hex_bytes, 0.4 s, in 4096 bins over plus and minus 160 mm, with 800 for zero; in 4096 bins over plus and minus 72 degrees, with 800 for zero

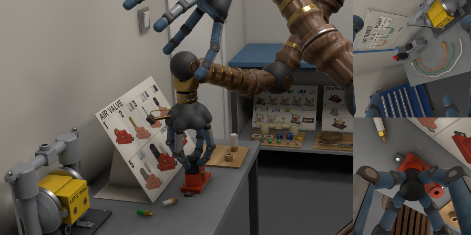R 1 609 1394, 1 100 0, 49 0 87, 36, tips 0 -28 178, 28 0 178, 0 28 178, -27 0 178. L -39 199 1126, -75 61 -24, 3 40 92, 195, tips 0 110 179, 110 0 179, 0 -110 179, -110 0 179. Camera 705, -2 32 95, 100 7 0

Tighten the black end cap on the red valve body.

7F97F380280380195EE4880080080080080080080F801809800800800801801804800800800000800800800800800800800800800800800800
